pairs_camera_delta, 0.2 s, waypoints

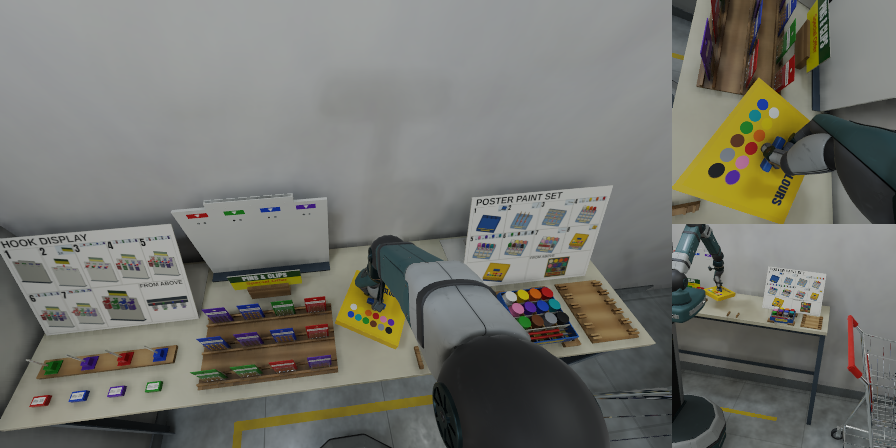R 120 195 737, 50 66 56, -68 -10 72, 0, tips 45 52 117, 20 46 120, 5 40 64. Base. Head 83 52. Camera 825, 0 -62 -78

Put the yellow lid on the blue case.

position x=-3 y=+5 z=-1 rotation rx=+0.5 ry=-4.4 rz=-8.0 thumb thumb_x=-7 thumb_y=+0 thumb_z=+1 index index_x=+0 index_y=-2 index_z=-1 middle middle_x=+0 middle_y=+0 middle_z=+0 | base forward=+0 left=+0 turn_left=+0.0
